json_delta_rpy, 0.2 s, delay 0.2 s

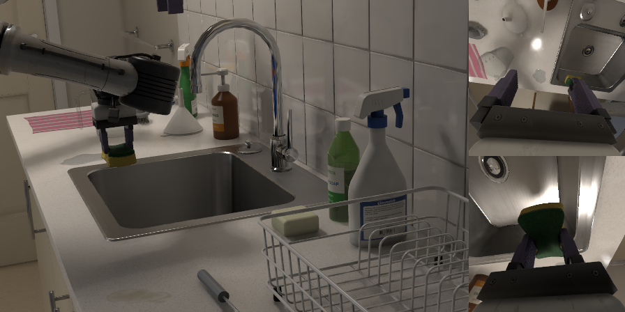R 376 39 988, 0 0 -100, -100 0 0, 45. L 584 250 1276, 0 0 -100, 0 -100 0, 94. Base. Camera 62 -1716 1432, 31 91 -27, 94 -34 -6

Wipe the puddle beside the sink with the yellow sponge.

{"right": {"grip": 0.47}, "base": {"forward": 0.0, "left": 46.9, "turn_left": 0.0}}
